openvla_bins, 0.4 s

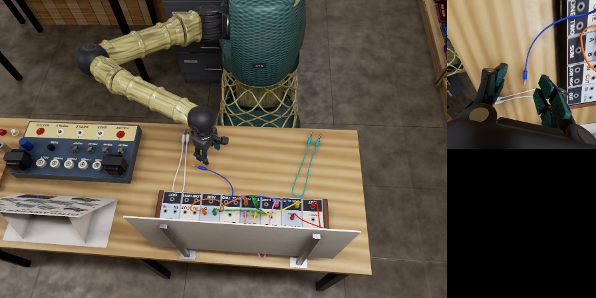R -58 11 1326, 6 45 89, -56 75 -35, 62. Base. Camera 2160, -7 -46 -88

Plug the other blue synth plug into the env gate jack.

105 151 177 125 107 90 141 128 128 128
